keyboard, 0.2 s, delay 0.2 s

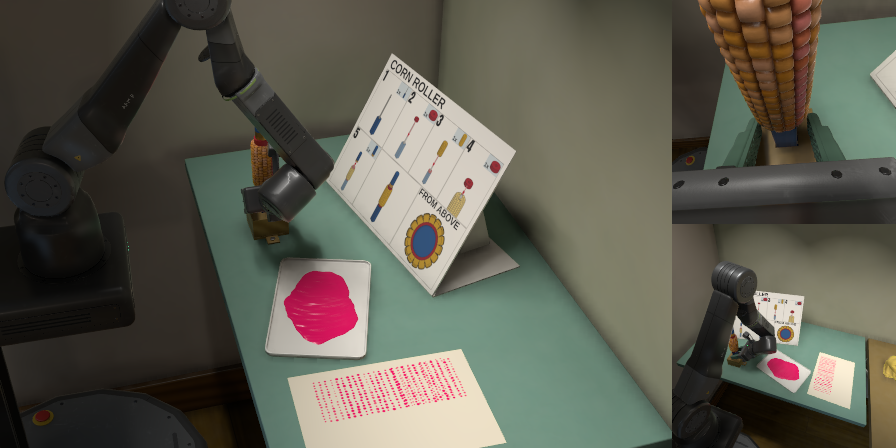R -138 1052 1536, -22 57 79, 96 0 27, 48. Base. Camera 1125, 0 59 81, 100 0 0

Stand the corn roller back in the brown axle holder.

> d8 r12 s26
